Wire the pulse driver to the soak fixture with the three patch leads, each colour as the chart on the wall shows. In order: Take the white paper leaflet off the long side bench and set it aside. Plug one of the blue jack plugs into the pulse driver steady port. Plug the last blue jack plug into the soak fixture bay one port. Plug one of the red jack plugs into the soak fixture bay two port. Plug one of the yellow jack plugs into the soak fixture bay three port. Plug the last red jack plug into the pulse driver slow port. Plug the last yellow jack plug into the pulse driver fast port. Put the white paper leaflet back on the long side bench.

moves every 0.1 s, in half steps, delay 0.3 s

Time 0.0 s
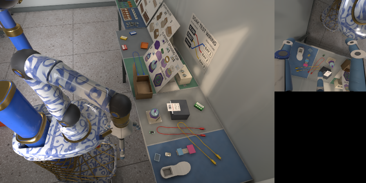C552 R491671319500600500493500600142t500418647i571541647m429541647e416595349

hold
R500494500
R500480500e500482500
R500464500e500464500
R500454500e500456500
R500450500e500458500
R500454500e500458500
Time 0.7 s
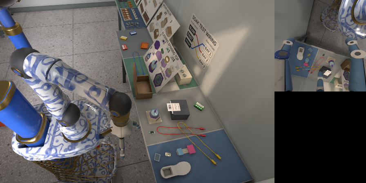C552 R491668319500600500493500600142t500418647i571541647m429541647e416594349

R500464500e500458500
R500480500e503466499
hold
hold
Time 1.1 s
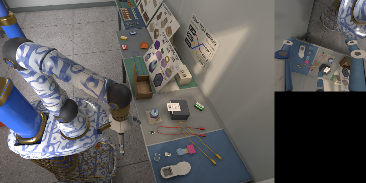C552 R491659319499600500493500600142t500418647i571541647m429541647e416585349

hold
hold
hold
B500502500
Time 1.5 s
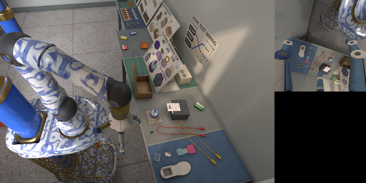C552 R491656319499600500493500600142t500418647i571541647m429541647e416580349

B501507500
B503514500
B504520500
B505527500
B506534500
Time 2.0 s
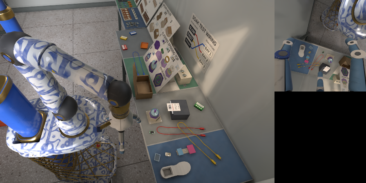C552 R491656321500600500493500600142t500418647i571541647m429541647e416581350

B507540500
B508544500
B509549499
B509553499
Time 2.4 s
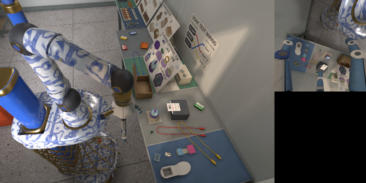C552 R492656334499600500493500600142t500418647i571541647m429541647e418581361

B510555500
B510558500
B510559500
B511560500
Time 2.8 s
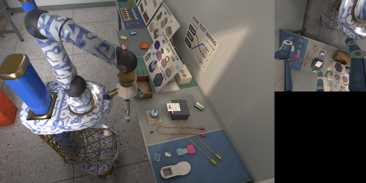C552 R494656355499600500493500600142t500418647i571541647m429541647e420581382

B511559500
B510558499
B510555499
B510554500
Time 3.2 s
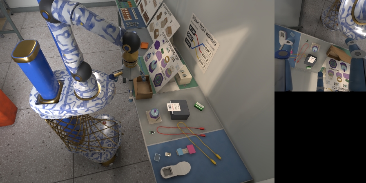C552 R497656378500600500493500600142t500418647i571541647m429541647e422581408

B509549500
B508546500
B507540500
B506535500
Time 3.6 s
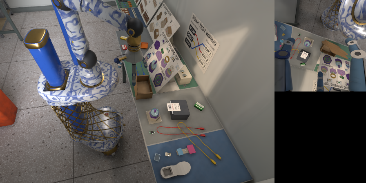C552 R500656405499600500493500600142t500418647i571541647m429541647e425581433

B505529500
B504522500
B503515500
B501508500
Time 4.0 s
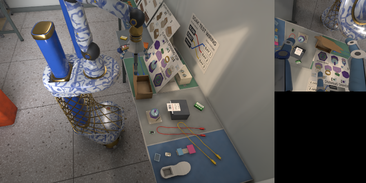C552 R502656422499600500493500600142t500418647i571541647m429541647e427581450

hold
hold
hold
hold
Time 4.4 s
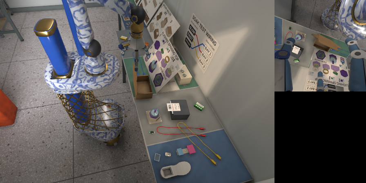C552 R502656428499600500493500600142t500418647i571541647m429541647e428581458

hold
hold
hold
R519506518500510500500t500505500i495497500m505497500
R541512541500522500500t500511500i491495500m509495500
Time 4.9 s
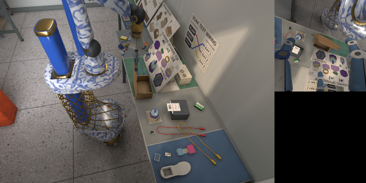C552 R502656427499600500493500600142t500418647i571541647m429541647e428581458

R562518560497534501500t500511500i490494500m510494500
R575522574498542499500t500509499i491495499m509495499
R582524581498544499500t500507500i491495500m509495500
R585524585500546500500t500505500i490495500m510495500
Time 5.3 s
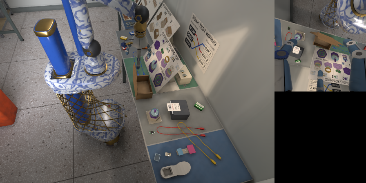C552 R508658433499600499505501600131t500426647i564537647m436537647e431580457

R586524586500548500500t500506500i490494500m510494500
R585524585500548500500t500507500i490494500m510494500
R585526585498546499500t500508500i490494500m510494500
R586526583498546499500t500508500i490494500m510494500
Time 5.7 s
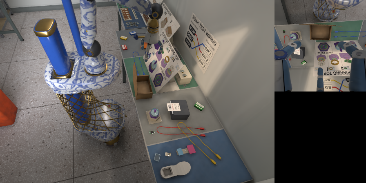C552 R526663450498600498538503593107t500435647i552530647m448530647e446581457

R586526586501548498500t500508500i490494500m510494500
R584524582501546498500t500508500i490494500m510494500
R586524583500546500500t500509500i489494500m511494500
R586526583500548500500t500511500i494497500m506497500
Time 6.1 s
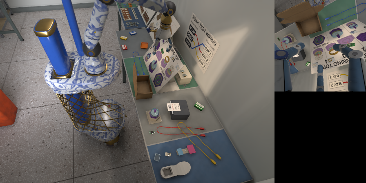C552 R544669469496600496567506574082t500445647i540523647m460523647e466586461

R582526581500546500500t500512500i495497500m505497500
R578522576500542500500t500512500i497498500m503498500
R564518561500534500500t500503500i495497499m505497499
R545514545501526498500t500512496i482490493m518490493
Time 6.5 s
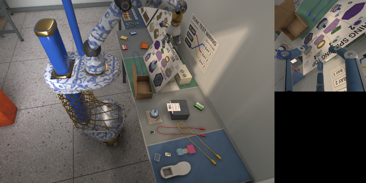C552 R562674487494600497588507546059t500457647i530517647m470517647e485598469

R522508522501514498500t500504500i499500500m501500500
R506502506t500510498i492495497m508495497
Rt500498502i509505503m491505503
R501498498
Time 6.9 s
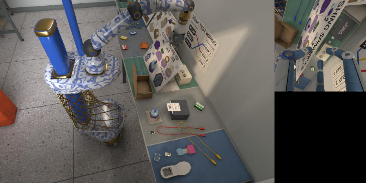C552 R574678499493600498597508525034t500469645i519511644m481511644e500614477

hold
R499502497t500502500i498499501m501499501
R494518490498500508500t500505500m504498500
R490534482495500516500t500505500m504497500
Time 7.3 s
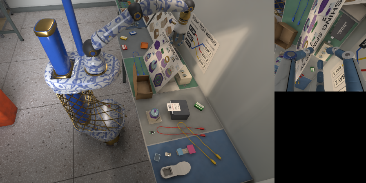C552 R574678499493600498597507524043t500470647i525515646m475515646e500615478

R485548482496500519500t500505500i495497500m504497500
R479552485496500519500t500505500i495497500m504498500
R475552487496502519500t500505500i495497500m504498500
R475552492495500516500t500505500i495497500m505498500
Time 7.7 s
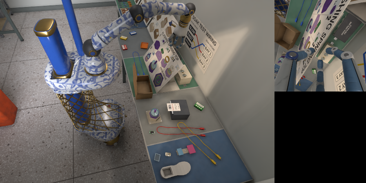C552 R573683496486599496596515524036t500474647i522513647m478513647e502618478

R476548493496500514500t500505500i495497500m504497500
R478538494497500512500t500505500i495497500m504497500
R488522497t500505500i495497500m505497500
Rt500505500i495497500m505498500
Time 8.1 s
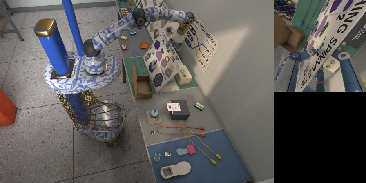C552 R567695494473596493593528523023t500480647i516510647m482510647e505623478

Rt500505500i495497500m505498500
Rt500500499i495497500m505497500
R500500500t500499499i494497499m505497499
Ri495497499m505497499
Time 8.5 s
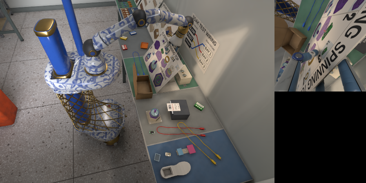C552 R565698493469595493592532523011t500486647i511506647m488507647e506624478

Rm505497500
hold
Rt500510495i486492490m513493491
Rt500502500i497499499m504498499
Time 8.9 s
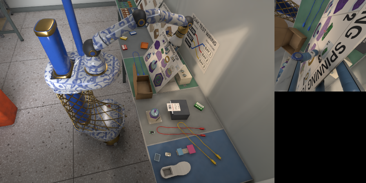C552 R565698493469595493592532523004t500485646i506503647m492504647e506624478

Rt500503499i493497496m508496496
Rt500513493i480489485m521489485
Rt500523485i468482471m532482471
Rt500526483i465481466m535481466
hold
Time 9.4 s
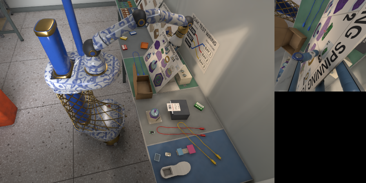C552 R565698493469595493592532523001t500487646i506503647m494503647e506624478

Rt500524484i466482467m534482467
hold
hold
hold
R500496500
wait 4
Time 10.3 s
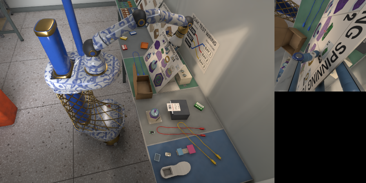C552 R565699493469595493592532523000t500489645i505502646m495502646e506624478

Re506502485
Re509504477
Re509504477
R494494499501500498500e500490477
R478486494502500492500e476450474
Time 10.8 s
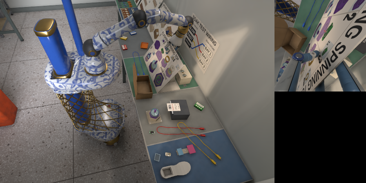C552 R565698494469595493592532523000t500489645i505502646m495502646e507624477

R461476491502500485500e449416472
R451472489503500479500
R449472488506500478500
R449474488506500478500
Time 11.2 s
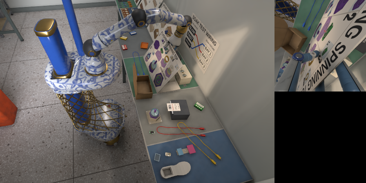C552 R562697493473596493593528523000t500489644i505502646m495502646e505620471

R450474487506500478500
R453470489505500480500
R462464489505500484500
R482454494
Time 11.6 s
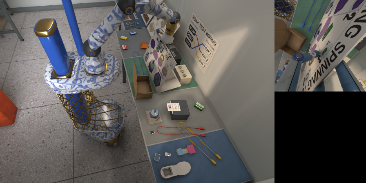C552 R553693491488599497596512524000t500489645i505502646m495502646e489601466

R498446499
R504444500
R503442502
R503444502
